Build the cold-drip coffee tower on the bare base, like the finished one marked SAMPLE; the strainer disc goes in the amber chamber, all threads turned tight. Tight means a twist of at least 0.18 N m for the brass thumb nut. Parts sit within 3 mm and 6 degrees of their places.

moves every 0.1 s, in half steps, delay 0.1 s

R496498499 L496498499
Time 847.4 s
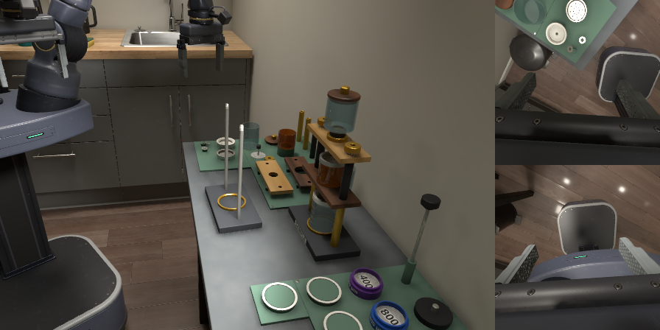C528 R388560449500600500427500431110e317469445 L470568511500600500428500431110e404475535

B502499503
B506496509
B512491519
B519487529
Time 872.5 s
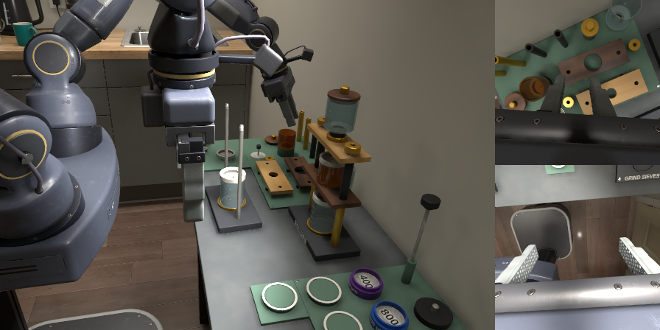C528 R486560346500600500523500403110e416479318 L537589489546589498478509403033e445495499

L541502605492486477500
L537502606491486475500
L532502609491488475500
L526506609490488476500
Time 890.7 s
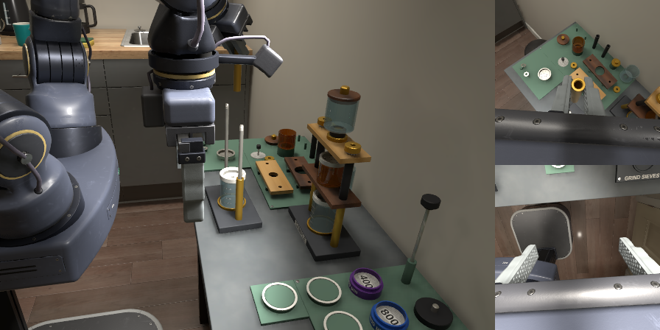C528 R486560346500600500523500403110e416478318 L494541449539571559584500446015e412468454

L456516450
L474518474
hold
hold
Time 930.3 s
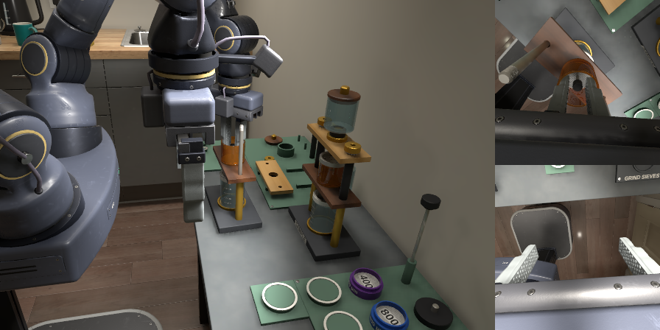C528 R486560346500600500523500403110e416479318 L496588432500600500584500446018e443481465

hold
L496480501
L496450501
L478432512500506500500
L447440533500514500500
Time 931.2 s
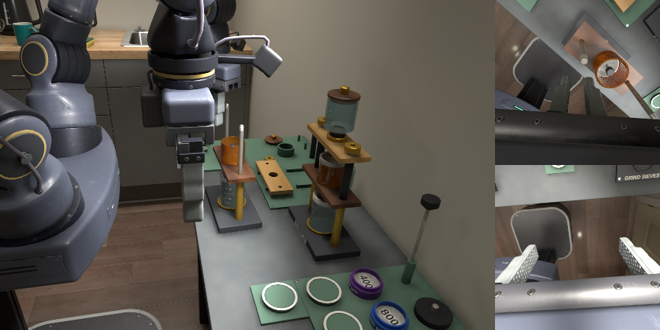C528 R485560346500600500523500403110e416479318 L480577443500600500575500434018e423473477

L451546594500534500540
L467552597500534500537
L485558600500536500500
L502560596502534501500
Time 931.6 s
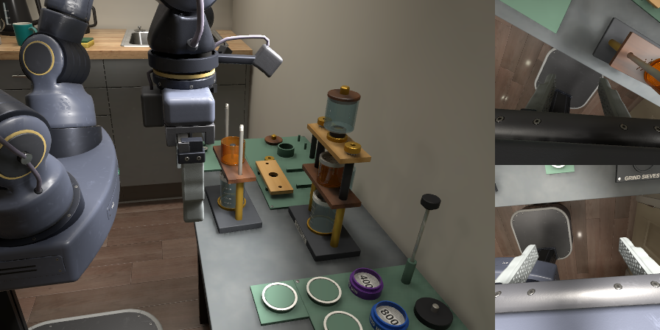C528 R486560346500600500523500403110e416479318 L472588465500600499554499416068e420474485

L517560594502532501500
L533558590500530500500
L544558587500528500500e554544544
L554556582502526499500e556550545
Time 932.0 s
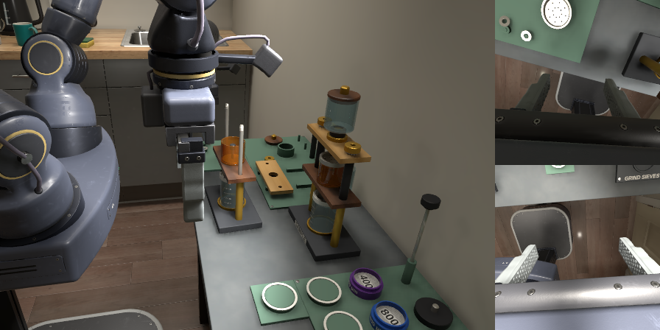C528 R486560346500600500523500403110e416479318 L477599482500600499537499407072e429481493

L555554569502522499500
L549548553501518498500
L533532532501510498500
L515514514501504498500
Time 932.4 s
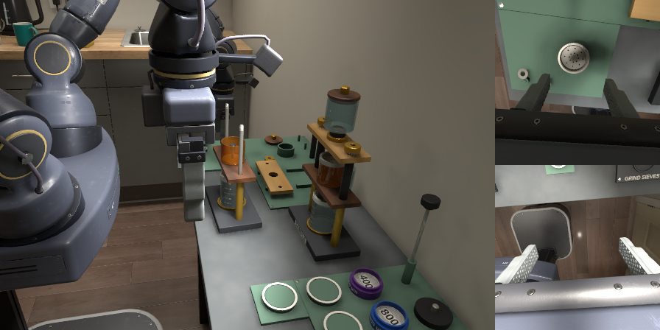C528 R486560346500600500523500403110e416479318 L487610495500600500522500403072e439491500

hold
hold
hold
L498526499
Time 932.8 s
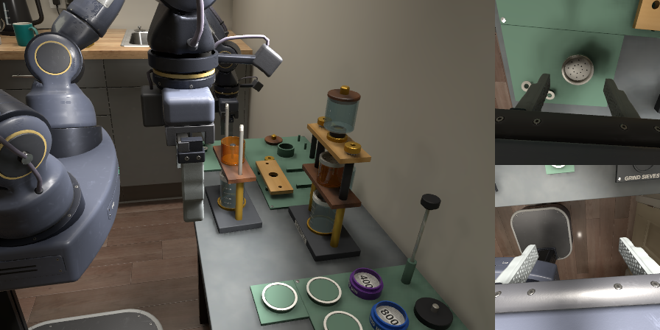C528 R486560346500600500523500403110e416479318 L488611496500600500522500402072e439491500

L499552498
L499562498
L498552499
L498532501
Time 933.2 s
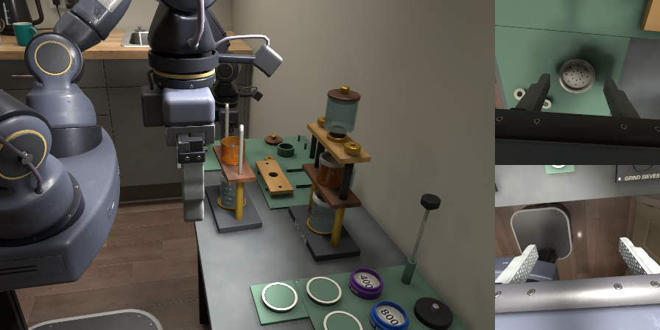C528 R486560346500600500523500403110e416479318 L489621496500600500522500402072e446497500

hold
hold
L498498499500500500477
hold
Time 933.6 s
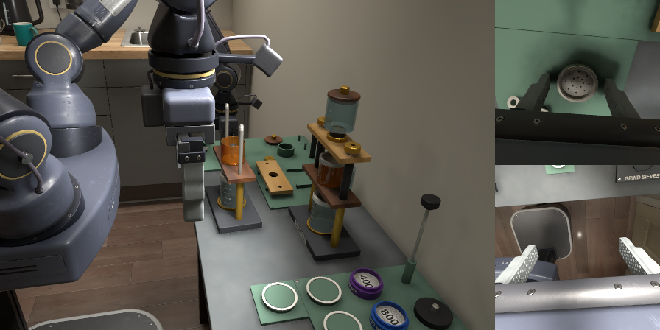C528 R486560346500600500523500403110e416479318 L488624496500600500522500402072e447498500

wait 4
L498498499500500500494
hold
hold
L500472500
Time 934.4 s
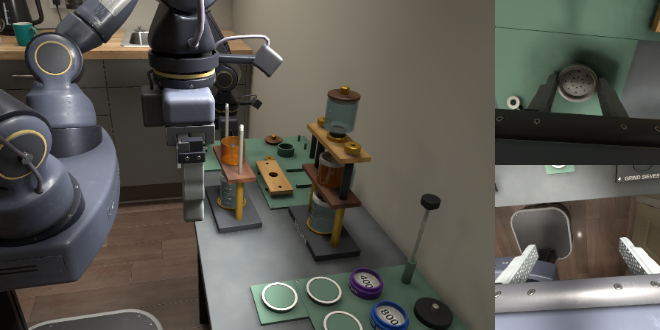C528 R486560346500600500523500403110e416479318 L488624496500600500522500402053e447498500

L500446500
L501426496
L505422491
L514410479
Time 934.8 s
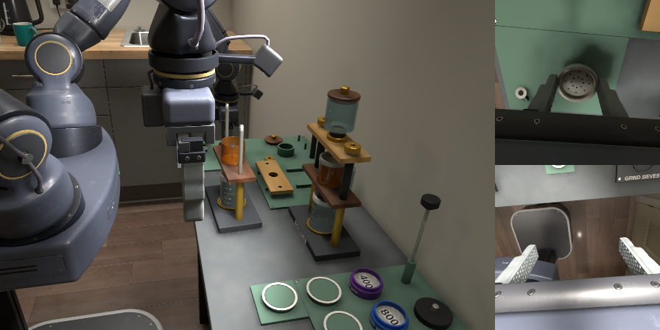C528 R486560346500600500523500403110e416479318 L489613495500600500522500402053e440491499

L524400467
L531398455
L535402443
L535410433
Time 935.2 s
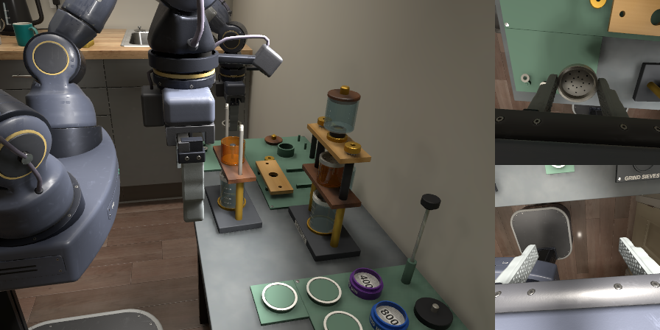C528 R486560346500600500523500403110e416479318 L495591486500600500522500402053e434484493

L533416426
L527420420
L521424417
L515426409
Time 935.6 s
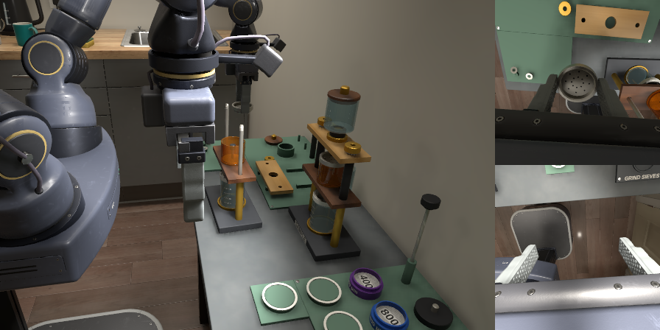C528 R486560346500600500523500403110e416479318 L501576473500600500522500402053e433480487

L507432407
L500438404
L491444400
L479454397
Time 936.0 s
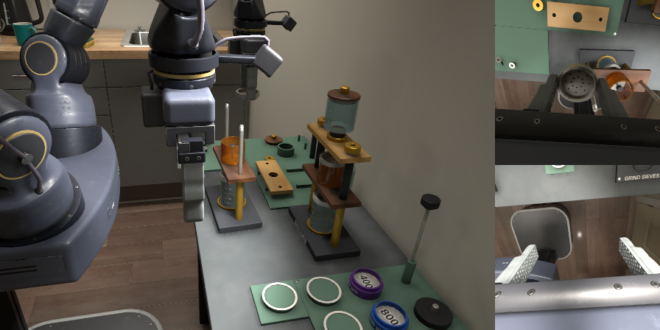C528 R486560346500600500523500403110e416479318 L502561450500600500522500402053e433478479

L470466398
L469492419
L472516442
L483520472
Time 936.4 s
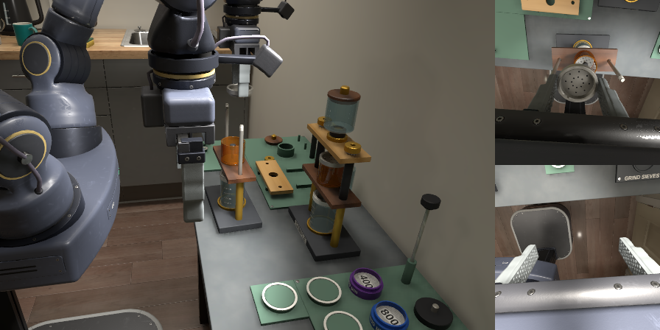C528 R486560346500600500523500403110e416479318 L497558434500600500522500402053e433477473

hold
hold
L498498501
L498502501
